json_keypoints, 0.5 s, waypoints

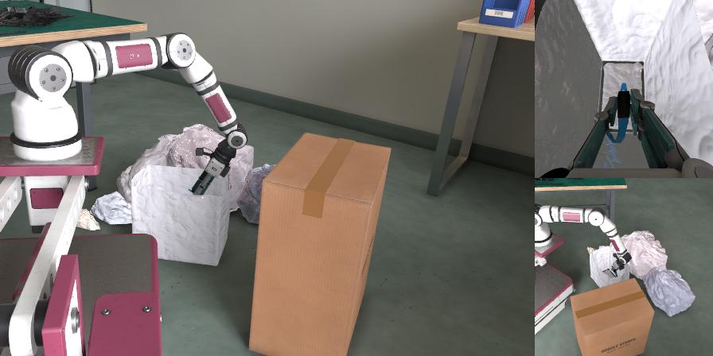R 677 -416 233, 14 47 -87, 95 -30 0, 20. Camera -945 -250 1021, 89 -22 -41, -21 -97 8
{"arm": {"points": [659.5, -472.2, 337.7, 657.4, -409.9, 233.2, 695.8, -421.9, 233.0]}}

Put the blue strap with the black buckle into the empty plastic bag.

{"arm": {"points": [698.4, -353.8, 223.3, 701.1, -293.4, 118.5, 730.2, -302.5, 118.5]}}
